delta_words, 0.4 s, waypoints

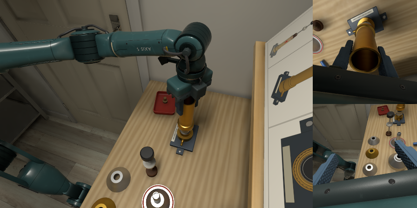R -235 310 -110, 10 41 91, 99 -3 -9, 110. L 61 409 327, 0 100 -1, 84 0 54, 46. Base. Camera 591, -6 77 64, 100 7 0

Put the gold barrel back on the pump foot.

R right 0 L right 1 down 8 away 3 ccw 6 close 11 B500500500
